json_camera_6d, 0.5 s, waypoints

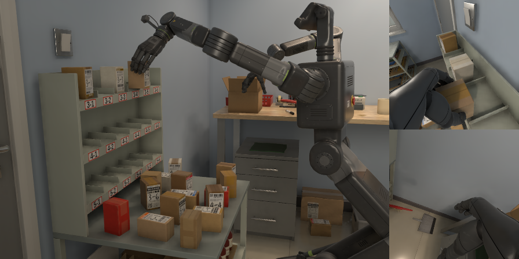R 311 -201 1861, 1 98 19, -86 -9 51, 96, tips 15 -12 123, 21 106 124, 4 106 125, -13 107 122, -28 104 102. L -216 -234 1357, -42 85 31, 29 -20 94, 51, tips 15 -12 124, 21 -77 125, 4 -78 125, -12 -78 122, -28 -90 109. Base. Camera 1237, -1 -98 -19
{"right": {"position": [0.311, -0.201, 1.861], "rotation": [-0.514, 0.169, -0.841, -0.858, -0.093, 0.505], "gripper": 0.096, "thumb": [0.015, -0.012, 0.123], "index": [0.021, 0.106, 0.124], "middle": [0.004, 0.106, 0.125], "ring": [-0.013, 0.107, 0.122], "little": [-0.028, 0.104, 0.102]}, "left": {"position": [-0.216, -0.234, 1.357], "rotation": [-0.860, -0.482, 0.166, 0.290, -0.195, 0.937], "gripper": 0.051, "thumb": [0.015, -0.012, 0.124], "index": [0.021, -0.077, 0.125], "middle": [0.004, -0.078, 0.125], "ring": [-0.012, -0.078, 0.122], "little": [-0.028, -0.090, 0.109]}, "base": [0.000, 0.000, 0.000]}

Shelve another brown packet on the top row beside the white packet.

{"right": {"position": [0.311, -0.201, 1.861], "rotation": [-0.513, 0.170, -0.841, -0.858, -0.093, 0.505], "gripper": 0.096, "thumb": [0.015, -0.012, 0.123], "index": [0.021, 0.106, 0.124], "middle": [0.004, 0.106, 0.125], "ring": [-0.013, 0.107, 0.122], "little": [-0.028, 0.104, 0.102]}, "left": {"position": [-0.265, -0.234, 1.372], "rotation": [-0.858, -0.486, 0.166, 0.291, -0.194, 0.937], "gripper": 0.036, "thumb": [0.017, -0.027, 0.122], "index": [0.021, -0.069, 0.124], "middle": [0.004, -0.074, 0.124], "ring": [-0.013, -0.075, 0.122], "little": [-0.028, -0.090, 0.109]}, "base": [0.000, 0.000, 0.000]}
